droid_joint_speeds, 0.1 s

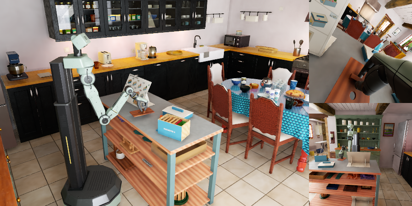R joints -23 9 131 -3 -100 2, 524 197 71, 5 1 -100, 94 33 5, 2, tips 20 41 148, 21 71 150, 8 53 77, -13 51 68. Torso joints 598. Base. Camera 618 -1878 1007, 1 92 -39, 100 -1 -1

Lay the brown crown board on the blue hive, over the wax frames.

[0.08, 0.44, -0.08, -0.62, -0.22, 0.19, 1.00, 0.000, 0.000, 0.000, 0.000, 0.000, 0.000, 0.000, 0.000, 0.000, 0.000, 0.000, 0.000, 0.000, 0.000, 0.000, 0.00]
